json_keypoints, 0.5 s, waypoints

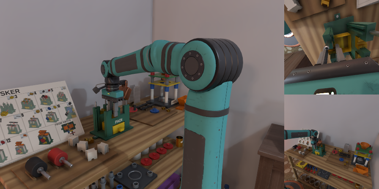R 590 -121 120, 0 0 -100, 100 5 0, 25. Base. Camera -149 453 464, 66 -70 -26, -73 -69 0
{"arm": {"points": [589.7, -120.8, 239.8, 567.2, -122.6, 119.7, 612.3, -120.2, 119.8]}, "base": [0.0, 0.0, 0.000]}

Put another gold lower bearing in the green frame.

{"arm": {"points": [589.7, -120.4, 238.6, 559.7, -122.6, 118.6, 619.8, -119.5, 118.6]}, "base": [0.1, -0.2, 0.000]}
